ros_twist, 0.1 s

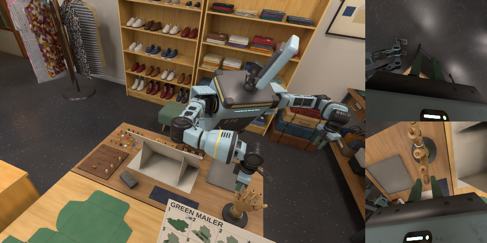R 529 -223 1021, 0 0 -100, 76 -65 0, 23. L 386 392 1030, 1 -1 -100, 100 -3 1, 23. Base. Camera 890 -649 1703, -75 26 -60, 26 96 10

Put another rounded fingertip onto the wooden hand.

right_twist: {linear: {x: -0.001, y: 0.000, z: 0.039}, angular: {x: 0.00, y: 0.00, z: 0.00}}
right_gripper: {position: 0.023}
left_twist: {linear: {x: 0.000, y: 0.000, z: 0.000}, angular: {x: 0.00, y: 0.00, z: 0.00}}
left_gripper: {position: 0.023}
cmd_vel: {linear: {x: 0.000, y: 0.000}, angular: {z: 0.00}}
